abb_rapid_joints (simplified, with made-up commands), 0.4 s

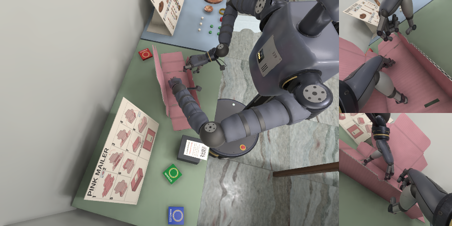R joints 11 59 -68 135 -33 -62 85, 385 -168 59, 42 7 -91, 89 15 42, 31, tips 16 15 108, 16 78 108, 6 44 74, -10 40 66, -21 39 60. L joints 75 16 -111 85 92 -26 -24, 462 -75 14, 2 -4 -100, -5 100 -4, 96, tips 15 15 121, 21 -106 124, 4 -106 125, -12 -107 122, -28 -104 102. Torso joints 694. Base. Camera 546 470 973, -3 -38 -92, -100 6 1
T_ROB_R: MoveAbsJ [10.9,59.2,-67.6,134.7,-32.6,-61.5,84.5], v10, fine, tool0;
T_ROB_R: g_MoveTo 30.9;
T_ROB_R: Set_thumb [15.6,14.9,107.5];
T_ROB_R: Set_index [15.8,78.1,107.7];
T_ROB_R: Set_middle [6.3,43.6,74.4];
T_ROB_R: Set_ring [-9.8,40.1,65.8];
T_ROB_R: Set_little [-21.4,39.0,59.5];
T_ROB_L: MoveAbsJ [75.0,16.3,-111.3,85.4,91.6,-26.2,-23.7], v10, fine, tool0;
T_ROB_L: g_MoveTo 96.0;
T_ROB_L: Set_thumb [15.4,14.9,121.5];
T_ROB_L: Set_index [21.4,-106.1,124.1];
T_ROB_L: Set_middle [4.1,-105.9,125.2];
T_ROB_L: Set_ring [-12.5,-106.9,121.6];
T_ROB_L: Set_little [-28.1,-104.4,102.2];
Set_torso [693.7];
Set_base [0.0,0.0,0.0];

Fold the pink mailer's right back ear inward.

T_ROB_R: MoveAbsJ [11.2,59.1,-67.4,134.4,-31.9,-61.3,84.4], v10, fine, tool0;
T_ROB_R: Set_thumb [15.1,15.7,107.9];
T_ROB_R: Set_index [15.3,78.0,107.6];
T_ROB_R: Set_middle [6.3,43.6,74.5];
T_ROB_R: Set_ring [-9.7,40.2,65.1];
T_ROB_R: Set_little [-21.2,39.0,59.6];
T_ROB_L: MoveAbsJ [73.4,15.6,-112.1,83.3,92.3,-27.1,-24.9], v40, fine, tool0;
T_ROB_L: g_MoveTo 87.3;
T_ROB_L: Set_thumb [18.3,7.8,123.3];
T_ROB_L: Set_index [21.3,-106.3,124.2];
T_ROB_L: Set_middle [4.5,-81.1,127.6];
Set_torso [692.5];
